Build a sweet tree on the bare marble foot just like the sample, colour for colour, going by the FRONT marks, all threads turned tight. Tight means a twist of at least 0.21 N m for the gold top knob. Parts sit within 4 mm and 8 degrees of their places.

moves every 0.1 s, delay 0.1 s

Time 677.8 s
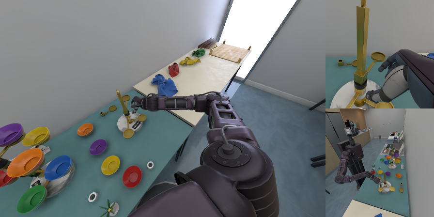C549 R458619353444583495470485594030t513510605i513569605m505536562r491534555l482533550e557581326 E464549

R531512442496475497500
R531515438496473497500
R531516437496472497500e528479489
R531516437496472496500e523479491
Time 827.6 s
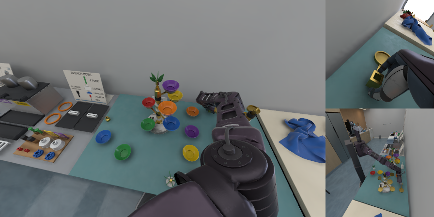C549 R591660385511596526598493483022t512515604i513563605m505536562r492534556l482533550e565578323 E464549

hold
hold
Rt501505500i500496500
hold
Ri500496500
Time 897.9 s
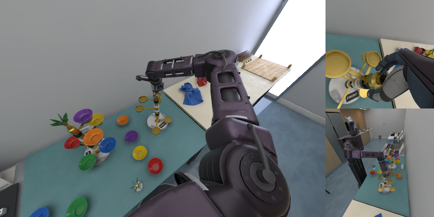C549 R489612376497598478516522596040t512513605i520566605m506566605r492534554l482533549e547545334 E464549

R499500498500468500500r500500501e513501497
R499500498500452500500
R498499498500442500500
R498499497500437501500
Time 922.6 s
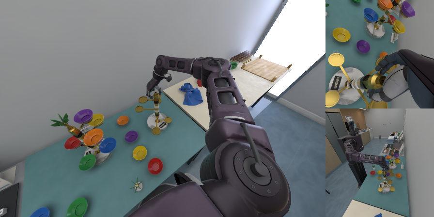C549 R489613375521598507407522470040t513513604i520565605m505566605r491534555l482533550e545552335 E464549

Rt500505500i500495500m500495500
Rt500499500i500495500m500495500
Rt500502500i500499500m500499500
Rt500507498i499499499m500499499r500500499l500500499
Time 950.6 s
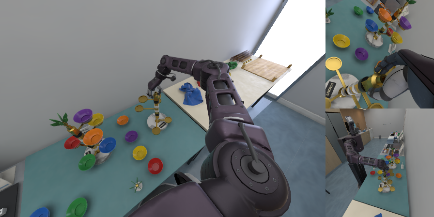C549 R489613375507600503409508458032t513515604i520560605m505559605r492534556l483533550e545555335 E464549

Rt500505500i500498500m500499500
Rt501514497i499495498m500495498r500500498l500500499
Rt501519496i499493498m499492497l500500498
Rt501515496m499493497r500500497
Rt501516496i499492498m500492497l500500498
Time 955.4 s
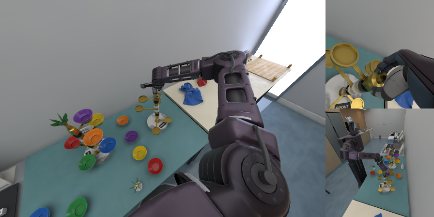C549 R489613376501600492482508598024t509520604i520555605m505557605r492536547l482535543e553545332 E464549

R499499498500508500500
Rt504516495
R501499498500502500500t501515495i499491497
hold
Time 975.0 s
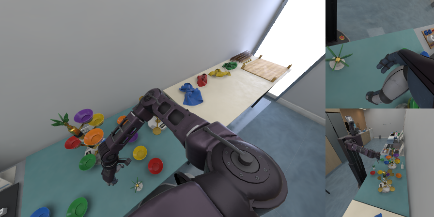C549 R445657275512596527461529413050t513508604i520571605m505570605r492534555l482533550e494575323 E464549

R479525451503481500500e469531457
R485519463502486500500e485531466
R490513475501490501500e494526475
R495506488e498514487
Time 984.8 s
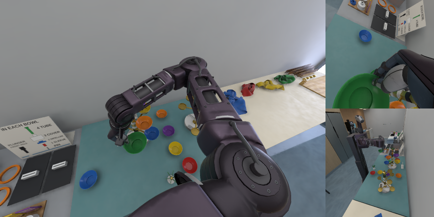C549 R464604299532595495406532513000t513534604i520542605m505542605r491535547l482535543e527547336 E464549

R522445529500536500500e540439480
R520450527500533499500e534451479
R517457523500528499500e527463480
R511468517500521499500e519473484
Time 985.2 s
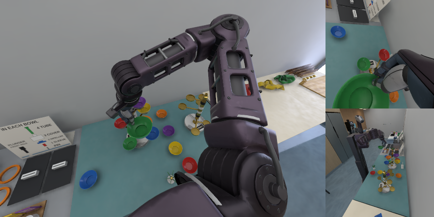C549 R472584309526595482421532553000t513534604i520542605m505542605r491535547l482535543e541522330 E464549

R507478511500515499500e512482488
R503488506
R501495502t502531482r500501499
hold
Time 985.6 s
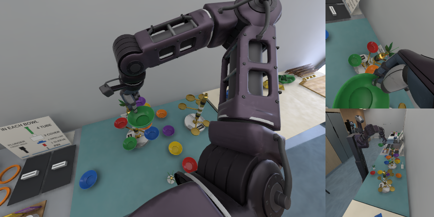C549 R475575314522595476435532569000t513534604i520542605m505542605r491535547l482535543e546515325 E464549

hold
hold
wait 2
R498500498
hold
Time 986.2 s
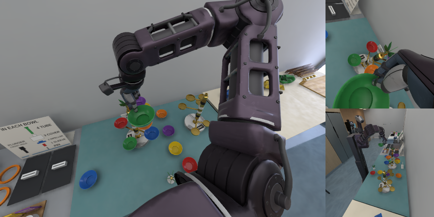C549 R475574315522595476435533569000t513534604i520542605m505542605r491536547l482535543e546515325 E464549

hold
hold
hold
B498498500
B493492500
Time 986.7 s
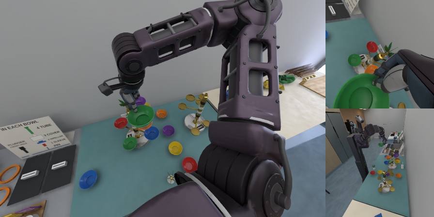C549 R475574314522595476435533569000t513534604i520542605m505542605r491536547l482535543e546514325 E464549

B486484500
B478475500
B471467500
B465460500
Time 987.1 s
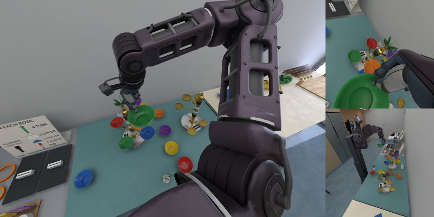C549 R475575314523594476435533569000t513534604i520542605m505542605r491536547l482535543e545514325 E465549

B460455500
B456451500
B454448500
B453446499
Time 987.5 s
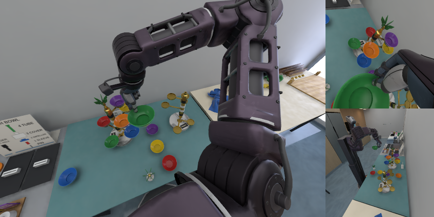C549 R475575314522595476435533569000t513534604i520542605m505542605r491536547l482535543e543515325 E465549

B454447499
B455449500
B458453500
B463458500
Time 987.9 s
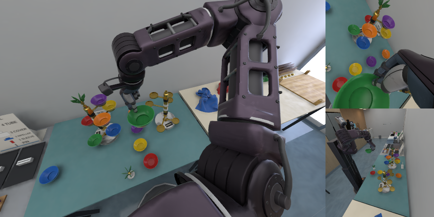C549 R475574314522595476435533569000t513534604i520542605m505542605r491536547l482535543e542514325 E464549

B469465500
Rt501530482 B475472500
B483480500
B491489500
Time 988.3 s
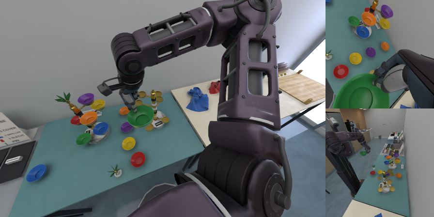C549 R474574314522595476435532569000t513534604i520542605m505542605r491536547l482535543e543514325 E464549

hold
hold
hold
hold
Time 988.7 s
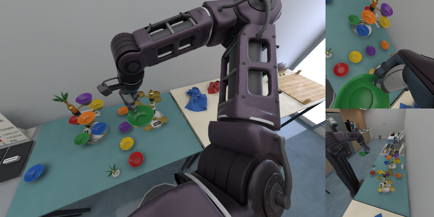C549 R474574314522595476435533569000t513534604i520542605m505542605r491536547l482535543e545514325 E464549

hold
hold
hold
hold
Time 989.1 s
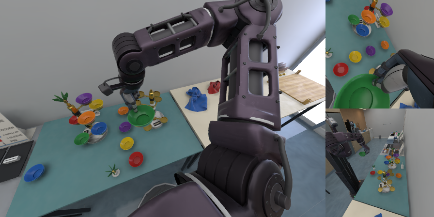C549 R475574314522595476435533569000t513534604i520542605m505542605r491536547l482535543e545515325 E464549

R501505502500504500500
R505511506500508500500
R511522512500516500500
R515531517500522500500
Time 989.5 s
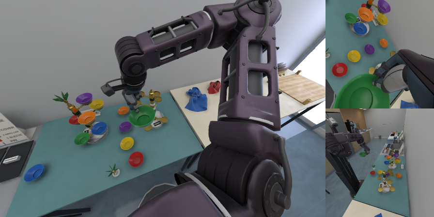C549 R476577316521595475440533573000t513534604i520542605m505542605r491536547l482535543e546515326 E464549

R518541523500529500500
R521547527500534500500
R523549529501537499500e507523508
R524550529501538499500e505523507
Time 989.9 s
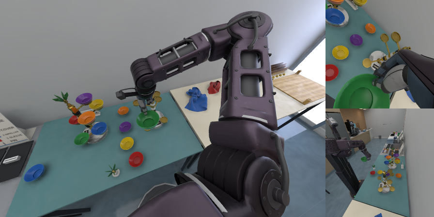C549 R484595326508594468476533591000t513534604i520542605m505542605r491536547l482535543e550525329 E464549

R523550528501537500500e504525507
R523551528501537500500e504528507
R523551528501537500500e502528507
R524551529501537500500e500528506
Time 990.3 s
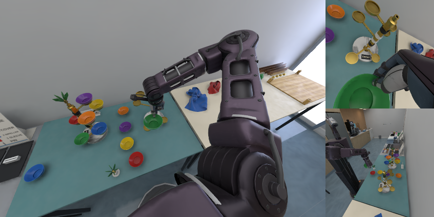C549 R491611336494594468516533593000t513534604i520542605m505542605r491536547l482535543e551532331 E464549

R523550528500537500500t501530483i495484492
R523551528500537500500e500534505
R523550527501537500500e499536504
R524550527501537499500e499537503
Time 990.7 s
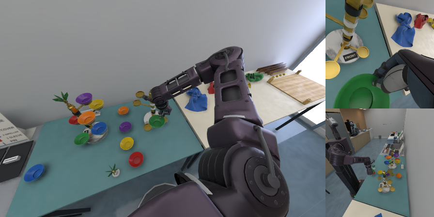C549 R499631347480594473557533575000t513534604i520542605m505542605r491536547l482535543e551543333 E464549

R524550527501537500500e496537501
R522549527501537500500e495538500
R521549526501535500500e491538499
R519548524500532500500e487538498
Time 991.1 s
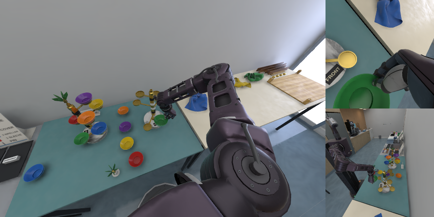C549 R507649358471594486585533541000t513534604i520542605m505542605r491536547l482535543e549556334 E464549

R515543520500526500500e484533498
R511536516501519500500
R506525510501511500500
R503516505501505500500
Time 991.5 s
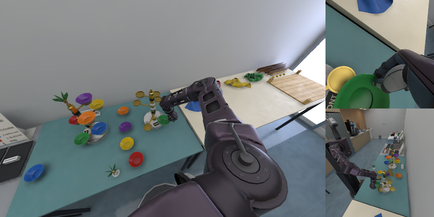C549 R513666366468595496594532511000t513534604i520542605m505542605r491536547l482535543e543571333 E464549

R500507501
hold
hold
hold
hold
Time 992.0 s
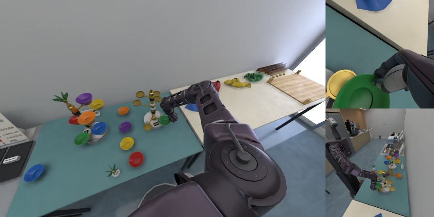C549 R513668367468595496594533510000t513534604i520542605m505542605r491536547l482535543e542573333 E464549

hold
R500498500
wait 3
R500500501
R499501505501501499500
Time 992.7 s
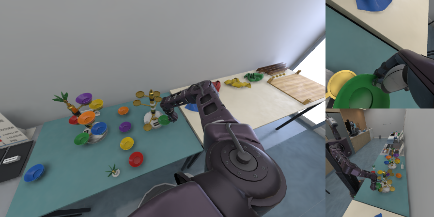C549 R513668367468595496594533510000t513534604i520542605m505542605r491536547l482535543e542573333 E464549

R499502510502501497500
R498503515502500496500
R499503518503500496500
R498503518503500496500
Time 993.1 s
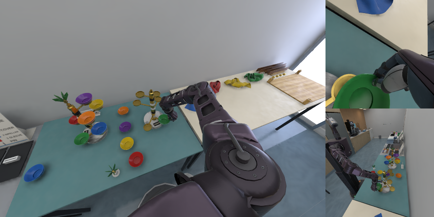C549 R513669371471596498595529510000t513534604i520542605m505542605r491536547l482535543e536576332 E464549

R499502514
R499502509502500497500
R500500504
hold
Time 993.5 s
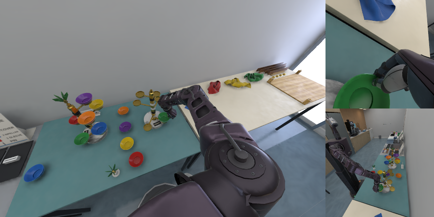C549 R513670376474597500596526510000t513534604i520542605m505542605r491536547l482535543e532578332 E464549

hold
R500499499
hold
R500501499
R500503499
R500506499499500500500
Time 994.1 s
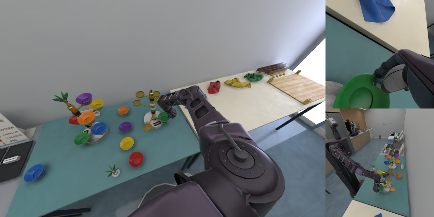C549 R513670377475597501596525510000t513534604i520542605m505542605r491536547l482535543e532578332 E464549

R500507499
R500507499
hold
hold
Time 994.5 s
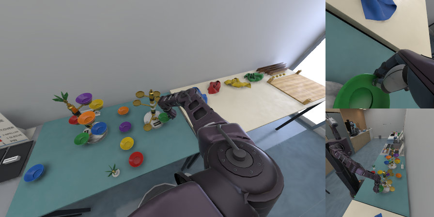C549 R513673377475597500596525510000t513534604i520542605m505542605r491536547l482535543e530581330 E464549

Rt500530484
hold
Rt499523488i497488494m498488492
Rt500508497i499496499m499496498
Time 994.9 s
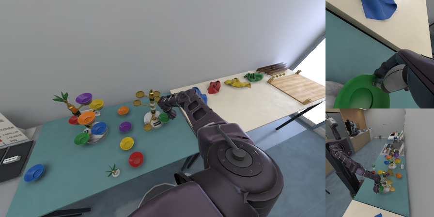C549 R513673377475597500596525510000t513534604i520542605m505542605r491536547l482535543e529582330 E464549

Rt501499500i502501500m500501500
Rt501498500i503503500m500504500
R499499499t500496500i501507501m500505500
Rt500485500i501515499m500515500r500499503l500500501
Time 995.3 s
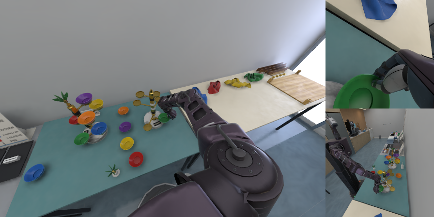C549 R513673377475597500596525510000t513531604i519544606m505544605r491536547l482535543e530582330 E464549

Rt500486500i500514499m500515500l500498505
Rt500492500m500510500r500498506l500499504
Ri500504500r500499504l500500502
Rr500500503l501500501
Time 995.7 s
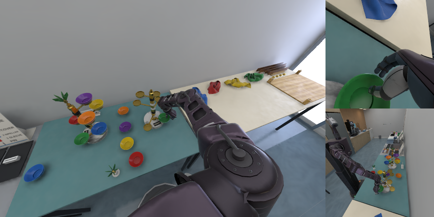C549 R513673377475597500596525510028t513518604i520559605m505559605r491534551l482533547e529582330 E464549

Rr500500502l500500501
hold
Rr500500502l500500501
Rl501500501
R500498499
R502494499l500500501
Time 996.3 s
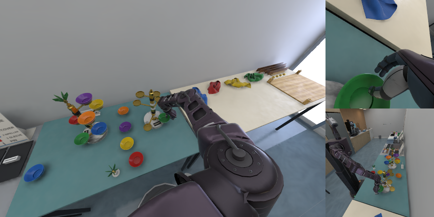C549 R513673377475597500596525510029t513519604i520560605m505559605r492534555l482533549e529582330 E464549

R504489499
R509482497
R514477494500499500500e525475507
R525475487500497501500
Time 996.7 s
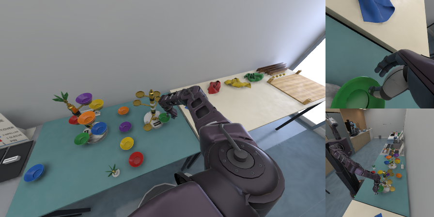C549 R515669377475597500596525510029t513519604i520560605m505559605r492534555l482533549e533578331 E464549

R534477479499496502500
R546483469499495502500e563478491
R552487462499494502500e567483483
R552491461499493502500
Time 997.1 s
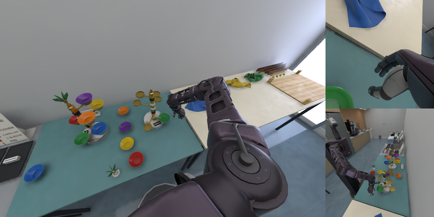C549 R529662369473596499595526515029t513519604i520560605m505559605r492534555l482533549e550568332 E464549

R545494464498494502500
R534496472498495501500
R522498481e526498484
R511499490
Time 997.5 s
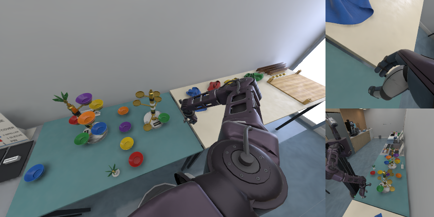C549 R545659356472596495593529522029t513519604i520560605m505559605r492534555l482533549e572563323 E464549

R504499496500499500500
hold
hold
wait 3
B502505500
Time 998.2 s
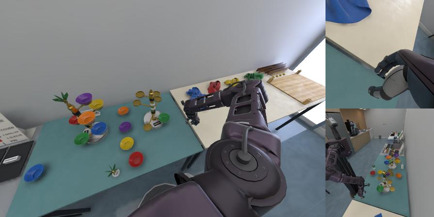C549 R546659355472596495593529523029t513519604i520560605m505559605r492534555l482533549e574563322 E464549

B505512500
B509522500
B512531500
B516540500
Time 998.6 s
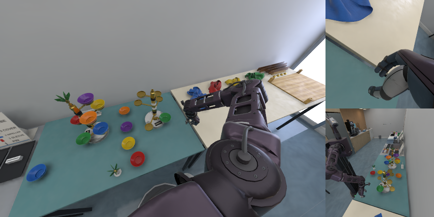C550 R546659355471596495593529523029t513519604i520560605m505559605r492534555l482533549e573563321 E464549

B519547500
B522553500
B524559500
B525563500
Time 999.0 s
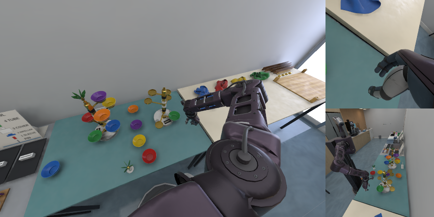C549 R546659355471596495593529523029t513519604i520560605m505559605r492534555l482533549e573563321 E464549

B526567500
B527568499
B528569499
B527567500
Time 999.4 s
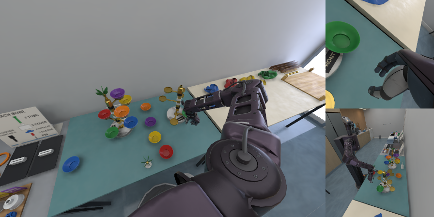C549 R546659355472596495593529523029t513519604i520560605m505559605r492534555l482533549e570563321 E464549

B526565500
B524561500
B522556500
B520550500
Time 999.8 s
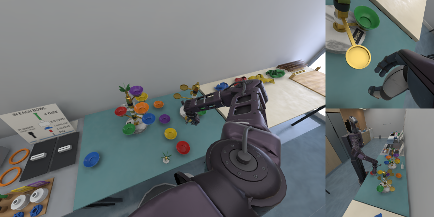C549 R547659356472596495593529523029t513519604i520560605m505559605r492534555l482533549e575563322 E465549

B518543500
B515536500
B510526500
B506517500
